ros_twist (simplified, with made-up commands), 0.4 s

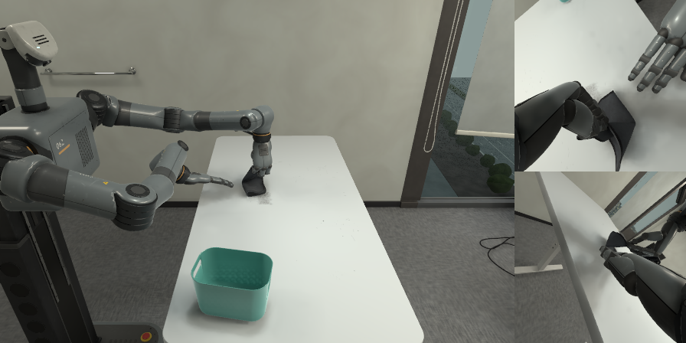R 455 171 12, 21 -3 -98, 79 60 14, 27, tips 58 103 74, 33 140 100, 6 153 102, -22 144 97. L 638 259 79, -14 50 -85, -21 83 52, 0, tips 15 -38 123, 23 -44 123, 6 -48 125, -13 -48 121. Camera 659 -917 711, -1 88 -47, 100 1 -1

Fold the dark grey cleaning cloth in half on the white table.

right_twist: {linear: {x: 0.000, y: 0.000, z: 0.000}, angular: {x: 0.00, y: 0.00, z: 0.00}}
right_gripper: {position: 0.028}
right_thumb: {thumb_x: 0.000, thumb_y: 0.000, thumb_z: 0.000}
right_index: {index_x: 0.000, index_y: 0.000, index_z: 0.000}
right_middle: {middle_x: 0.000, middle_y: 0.000, middle_z: 0.000}
right_ring: {ring_x: 0.000, ring_y: 0.000, ring_z: 0.000}
left_twist: {linear: {x: -0.040, y: 0.148, z: -0.017}, angular: {x: -0.66, y: -0.18, z: 0.02}}
left_gripper: {position: 0.000}
left_thumb: {thumb_x: 0.000, thumb_y: 0.000, thumb_z: 0.000}
left_index: {index_x: 0.000, index_y: 0.000, index_z: 0.000}
left_middle: {middle_x: 0.000, middle_y: 0.000, middle_z: 0.000}
left_ring: {ring_x: 0.000, ring_y: 0.000, ring_z: 0.000}
